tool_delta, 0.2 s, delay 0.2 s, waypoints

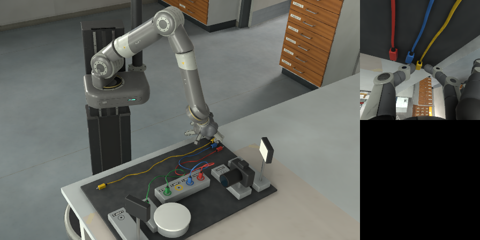R 207 1249 1668, 32 85 43, -83 3 55, 21, tips 0 -23 176, 30 125 157, 0 21 178, -30 124 157. Base. Camera 1285, 2 57 82, 100 -4 0

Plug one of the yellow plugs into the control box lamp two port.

R503500503500500500499t500502500i500499500m500498500r500501500 B500500500
